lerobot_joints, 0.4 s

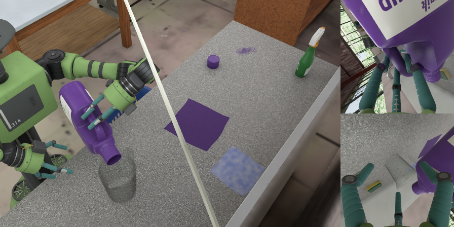R joints 111 56 -87 130 -83 56 -134, 432 -54 143, 39 59 -70, -62 74 28, 102. L joints 89 30 -41 73 129 -100 54, 459 63 276, -28 -82 -49, 4 50 -86, 35. Torso joints 633. Camera 1033 -273 1070, -40 50 -77, 78 63 1
{"right_j1.pos": 111.3, "right_j2.pos": 56.5, "right_j3.pos": -86.6, "right_j4.pos": 129.9, "right_j5.pos": -83.5, "right_j6.pos": 55.6, "right_j7.pos": -134.0, "right_grip.pos": 100, "left_j1.pos": 89.0, "left_j2.pos": 29.6, "left_j3.pos": -41.2, "left_j4.pos": 73.2, "left_j5.pos": 129.1, "left_j6.pos": -100.3, "left_j7.pos": 53.8, "left_grip.pos": 34, "t1.pos": 633.4}

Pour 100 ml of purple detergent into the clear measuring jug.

{"right_j1.pos": 111.4, "right_j2.pos": 56.5, "right_j3.pos": -86.6, "right_j4.pos": 130.1, "right_j5.pos": -83.5, "right_j6.pos": 55.6, "right_j7.pos": -133.9, "right_grip.pos": 100, "left_j1.pos": 90.5, "left_j2.pos": 28.0, "left_j3.pos": -42.1, "left_j4.pos": 69.3, "left_j5.pos": 129.7, "left_j6.pos": -102.0, "left_j7.pos": 55.5, "left_grip.pos": 0, "t1.pos": 633.5}
